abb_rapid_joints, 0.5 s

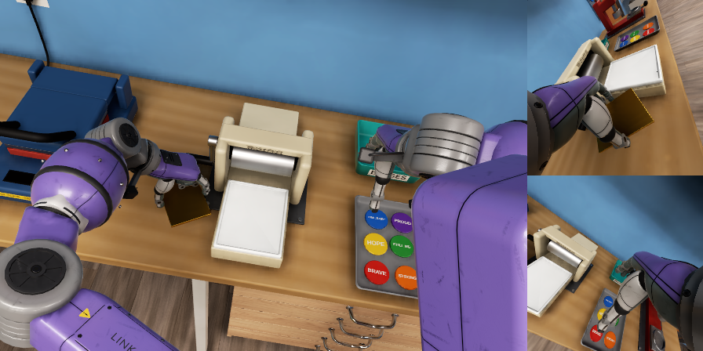R joints 144 13 -82 99 -103 97 -95, 491 65 292, 0 0 -100, 100 0 0, 96, tips 15 -12 123, 21 106 124, 4 106 125, -13 107 122. L joints -34 109 50 76 139 -60 -73, 519 403 83, 1 -1 -100, -50 87 -1, 55, tips 15 0 124, 15 -96 125, 6 -44 70, -10 -41 62. Torso joints 363. Camera 54 255 820, 60 -1 -80, 13 -99 11
T_ROB_R: MoveAbsJ [144.3,12.8,-81.7,99.4,-102.6,97.1,-95.2], vmax, fine, tool0;
T_ROB_R: g_MoveTo 96.0;
T_ROB_R: Set_thumb [14.9,-12.0,123.1];
T_ROB_R: Set_index [21.1,105.6,124.2];
T_ROB_R: Set_middle [3.9,106.3,125.3];
T_ROB_R: Set_ring [-12.6,106.7,121.6];
T_ROB_L: MoveAbsJ [-33.8,109.1,49.8,76.5,138.7,-60.1,-73.2], vmax, fine, tool0;
T_ROB_L: g_MoveTo 55.0;
T_ROB_L: Set_thumb [15.1,0.3,124.3];
T_ROB_L: Set_index [15.1,-95.6,125.0];
T_ROB_L: Set_middle [5.9,-43.8,69.8];
T_ROB_L: Set_ring [-9.7,-41.0,61.8];
Set_torso [362.7];

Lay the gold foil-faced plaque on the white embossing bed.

T_ROB_R: MoveAbsJ [144.3,12.8,-81.7,99.4,-102.6,97.1,-95.1], vmax, fine, tool0;
T_ROB_L: MoveAbsJ [-34.4,116.5,52.4,84.8,140.7,-64.2,-78.8], vmax, fine, tool0;
T_ROB_L: g_MoveTo 40.1;
T_ROB_L: Set_thumb [15.1,-5.7,124.9];
T_ROB_L: Set_index [15.2,-90.2,125.8];
T_ROB_L: Set_middle [5.9,-43.8,69.7];
T_ROB_L: Set_ring [-9.7,-41.0,61.7];
